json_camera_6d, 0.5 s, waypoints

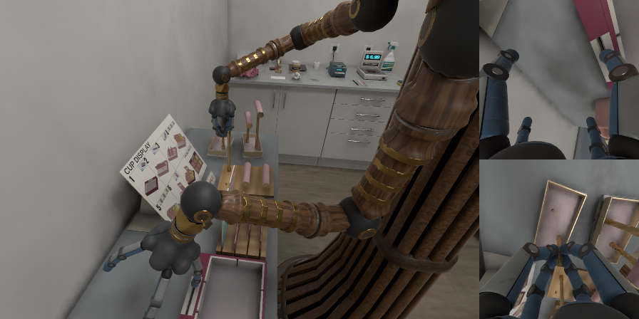R -84 -135 1260, -2 83 56, 81 35 -48, 10, tips 0 -15 179, 16 0 179, 0 15 180, -15 0 179. L -214 290 635, -49 73 48, 87 35 35, 195, tips 0 110 179, 110 0 179, 0 -110 179, -110 0 179. Base. Camera 719, 2 -83 -56
{"right": {"position": [-0.084, -0.135, 1.260], "rotation": [0.590, -0.445, 0.673, 0.807, 0.345, -0.479], "gripper": 0.010, "thumb": [0.000, -0.015, 0.179], "index": [0.016, 0.000, 0.179], "middle": [0.000, 0.015, 0.180], "ring": [-0.015, 0.000, 0.179]}, "left": {"position": [-0.214, 0.290, 0.635], "rotation": [-0.093, -0.587, 0.805, 0.869, 0.347, 0.353], "gripper": 0.195, "thumb": [0.000, 0.110, 0.179], "index": [0.110, 0.000, 0.179], "middle": [0.000, -0.110, 0.179], "ring": [-0.110, 0.000, 0.179]}, "base": [0.000, 0.000, 0.000]}

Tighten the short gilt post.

{"right": {"position": [-0.084, -0.135, 1.260], "rotation": [0.828, -0.300, 0.474, 0.561, 0.474, -0.679], "gripper": 0.000, "thumb": [0.000, -0.004, 0.173], "index": [-0.001, 0.000, 0.170], "middle": [0.000, -0.003, 0.170], "ring": [0.001, 0.000, 0.170]}, "left": {"position": [-0.214, 0.290, 0.635], "rotation": [-0.093, -0.586, 0.805, 0.869, 0.348, 0.353], "gripper": 0.195, "thumb": [0.000, 0.110, 0.179], "index": [0.110, 0.000, 0.179], "middle": [0.000, -0.110, 0.179], "ring": [-0.110, 0.000, 0.179]}, "base": [0.000, 0.000, 0.000]}
